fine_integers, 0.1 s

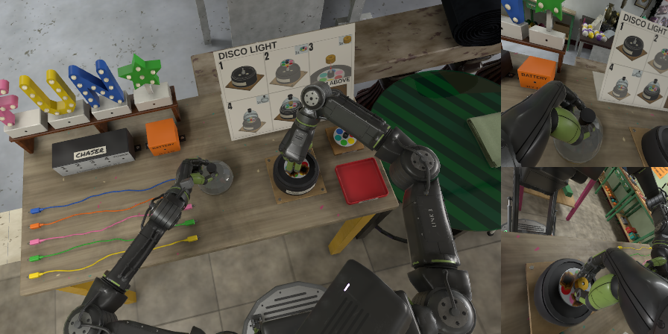R 506 -59 95, 2 0 -100, -76 65 -1, 16, tips 16 32 124, 23 63 125, 5 63 125, -10 43 56, -22 42 51. L 543 192 94, 22 -76 -61, -96 -28 0, 10, tips 15 -29 124, 15 -63 126, 6 -45 63, -10 -43 56, -22 -42 51. Base. Camera 81 135 1084, 41 -5 -91, -21 -98 -4
50578,-5915,9510,-13146,28355,-76,1597,1610,3215,12367,2324,6297,12550,548,6325,12483,-991,4275,5551,-2185,4162,5084,54335,19178,9384,19419,-14526,9520,1011,1536,-2871,12405,1516,-6277,12560,646,-4486,6294,-1007,-4309,5579,-2197,-4196,5104,0,0,0

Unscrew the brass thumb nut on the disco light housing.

50578,-5916,9699,-11777,29052,-29,250,1609,3414,12319,2331,6153,12501,548,6233,12439,-1008,4258,5560,-2130,4118,5125,54346,19204,9378,19417,-14517,9520,0,1608,-3964,12110,1664,-5126,12235,640,-4494,6295,-1018,-4336,5553,-2159,-4199,5118,3,3,3
